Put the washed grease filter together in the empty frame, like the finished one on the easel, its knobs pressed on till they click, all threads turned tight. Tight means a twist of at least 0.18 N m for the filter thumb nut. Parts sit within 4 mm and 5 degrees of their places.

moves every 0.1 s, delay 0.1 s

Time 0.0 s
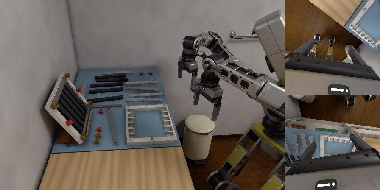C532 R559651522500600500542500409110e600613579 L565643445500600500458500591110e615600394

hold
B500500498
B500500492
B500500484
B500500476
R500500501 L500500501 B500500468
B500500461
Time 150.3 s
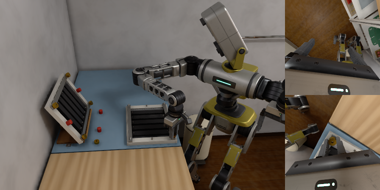C532 R539695466500600500427500432024e499645526 L627652417500600500429500571110e693625415

R500500499500557500504
R500500499500557500500
R500500499500557500500
R500500499500557500500
R500500499500557500500
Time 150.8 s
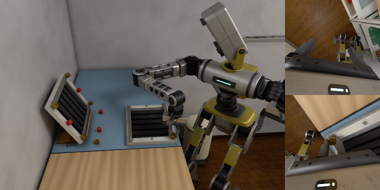C532 R539695467501600500404501529023e499646526 L627652417500600500429500571110e693625415

R500500499500556500500e499499501
R500500500500556500500
R500500500500557500500
R499500500500557500500
R499500500500557500500
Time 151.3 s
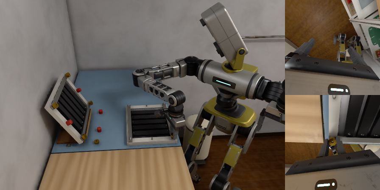C532 R539695466501600500476500597023e499647526 L627652417500600500429500571110e693626415

R499500500500557500500
R500500500501553500500
R500500500501534500500
R500500500500513500500
hold
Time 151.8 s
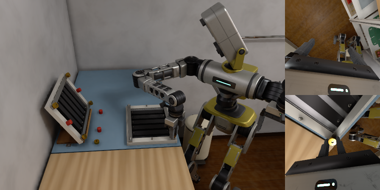C532 R539695466500600500562500578023e499648526 L627652417500600500429500571110e693626415

hold
R500500500500477500510
R500500500500454500500
R500500500500444500500e499495501
R499500500500443500500
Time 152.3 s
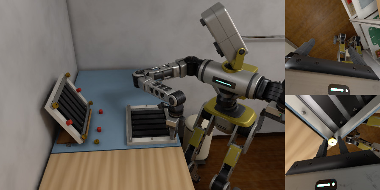C532 R539695466500600500536500593033e499648526 L627652417500600500429500571110e693626415

R500500500500443500500
R500501500500443500500
R500500500500443500500
R500500500500443500500
R500500500500443500500
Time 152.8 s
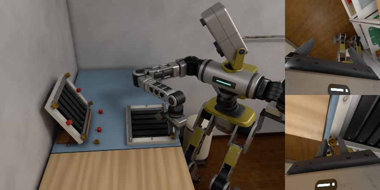C532 R539695466500600500437500578033e499646526 L627652417500600500429500571110e693626415

R500500500500443500500
R500500500500443500500
R500500500500443500500e499495501
R500500500500443500500
R500500500500444500500
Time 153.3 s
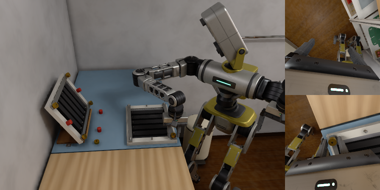C532 R539695466500600500401500485033e499645526 L627652417500600500429500571110e693626415

R500500500500443500500
R500500500500443500500
R500500500500443500500
R500500500500443499500
R500500500500443499500
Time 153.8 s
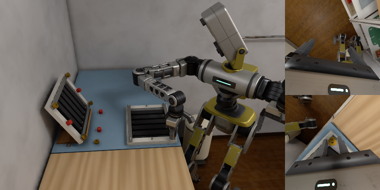C532 R539695466500600500463500407033e499645526 L627652417500600500429500571110e693625415

R500500500500444500500
R500500500500444500500
R500500500500443500500
R500500500500443500500e499496501
R500500500500443500500
